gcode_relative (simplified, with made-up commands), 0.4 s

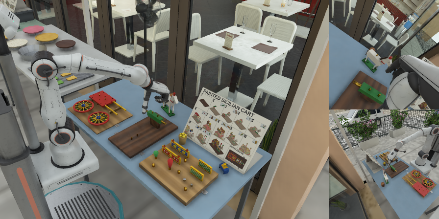R 571 -72 150, 1 1 -100, 99 11 1, 98, tips 21 -16 175, 22 146 177, 9 62 106, -14 57 94, -30 55 85. Base. Camera -170 -1114 1048, 50 64 -59, 80 -59 3

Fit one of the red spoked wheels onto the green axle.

G91 G1 X-0.8 Y1.6 Z0.3 A0.0 B0.0 C0.0 S98.3
